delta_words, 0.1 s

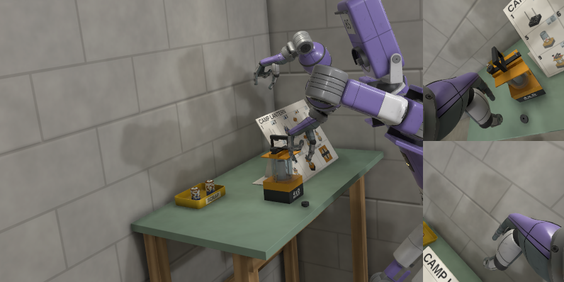R 181 262 1987, -32 94 12, -88 -34 33, 28, tips 16 17 124, 15 77 126, 6 44 74, -10 40 66. L 251 467 1601, -6 98 -17, 94 0 -34, 21, tips 15 -22 124, 15 -72 125, 6 -44 74, -10 -40 66. Base. Camera 643, -2 23 97, 99 11 0

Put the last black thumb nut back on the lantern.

R left 1 close 1t500500500i500500500m500500500r500500500 L down 51 near 1 open 1t500500500i500500500m500500500r500500500 B500500500
